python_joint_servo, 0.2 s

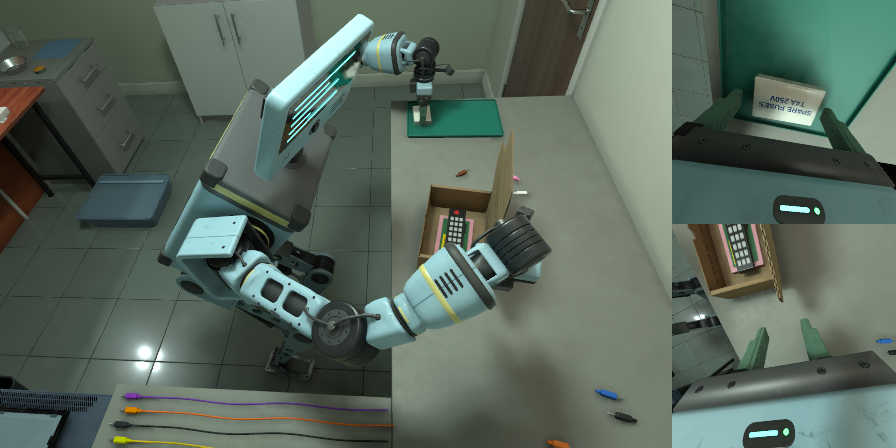R joints 139 34 -73 64 -74 103 -49, 631 -222 194, 3 35 -94, 100 -7 0, 45. L joints 137 86 -91 99 -88 99 20, 445 545 32, 0 0 -100, 12 -99 0, 109. Torso joints 246. Base. Camera 478 -726 927, -19 62 -76, 98 19 -9
right.servo_j([2.431, 0.595, -1.280, 1.123, -1.284, 1.796, -0.849])
right.gripper.move(0.045)
left.servo_j([2.384, 1.501, -1.582, 1.722, -1.537, 1.733, 0.346])
left.gripper.move(0.109)
torso.move(0.246)
base.move(0.000, 0.000, 0.000)

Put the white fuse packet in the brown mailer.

left.servo_j([2.361, 1.506, -1.591, 1.727, -1.543, 1.700, 0.346])
